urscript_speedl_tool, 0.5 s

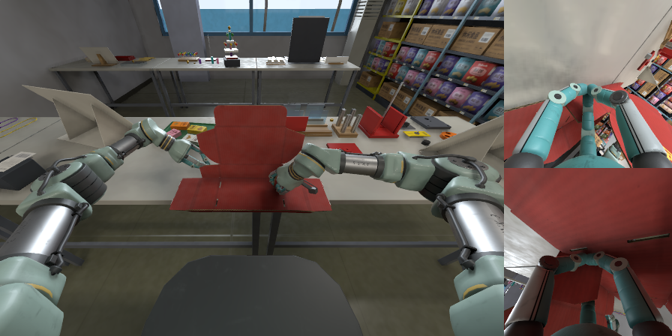R 98 492 437, -26 87 41, -84 0 -53, 0, tips 0 -9 143, 3 1 143, -9 6 145. L -194 467 528, 74 67 2, 34 -40 85, 0, tips 0 6 147, 6 -4 148, -8 -4 147. Base. Head 0 42. Camera 507, 0 68 74, 100 0 0

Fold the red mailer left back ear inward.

speedl(in_tool([0.000, 0.002, 0.000, 0.00, 0.00, 0.00]), a=5) # right
rq_move(193) # right
set_thumb([0.000, 0.000, 0.000]) # right
set_index([0.000, 0.000, 0.000]) # right
set_middle([0.000, 0.000, 0.000]) # right
speedl(in_tool([-0.078, -0.099, 0.013, -0.12, 0.25, -0.01]), a=5) # left
rq_move(255) # left
set_thumb([0.000, 0.002, -0.001]) # left
set_index([-0.002, 0.000, -0.001]) # left
set_middle([0.002, 0.000, -0.002]) # left
set_base([0.000, 0.000, 0.000])
set_head([0.00, 0.00])
